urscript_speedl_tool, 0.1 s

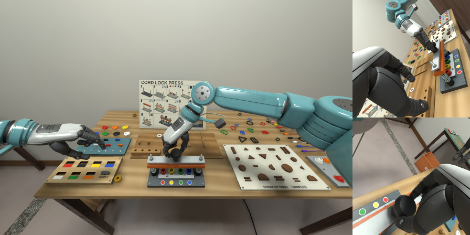R -3 345 269, 1 100 1, -90 1 -43, 21, tips 14 21 124, 14 71 125, 7 43 69. L -255 295 235, 34 93 15, -84 37 -39, 25, tips 15 -19 125, 16 -74 126, 6 -44 74. Base. Head 0 35. Camera 497, 0 58 81, 100 0 0

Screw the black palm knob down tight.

speedl(in_tool([-0.007, 0.001, -0.002, 0.00, 0.03, 1.71]), a=5) # right
rq_move(240) # right
set_thumb([0.000, 0.000, 0.000]) # right
set_index([0.000, 0.000, 0.000]) # right
set_middle([0.000, 0.000, -0.013]) # right
speedl(in_tool([0.000, 0.000, 0.000, 0.00, 0.00, 0.00]), a=5) # left
rq_move(189) # left
set_thumb([0.000, 0.000, 0.000]) # left
set_index([0.000, 0.000, 0.000]) # left
set_middle([0.000, 0.000, 0.000]) # left
set_base([0.000, 0.000, 0.00])
set_head([0.00, 0.00])
